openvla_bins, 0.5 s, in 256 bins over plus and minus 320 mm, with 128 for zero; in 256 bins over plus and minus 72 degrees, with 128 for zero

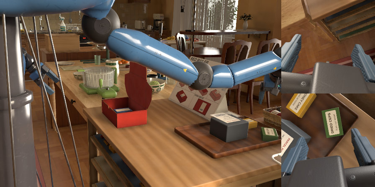R 533 30 1216, 13 71 69, 95 10 -29, 81. L -436 -39 1516, 60 65 46, -4 60 -80, 94. Base. Camera 1310, 1 -96 -27

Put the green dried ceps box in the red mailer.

129 128 128 128 127 127 221 128 128 128 128 128 128 255 128 128 128
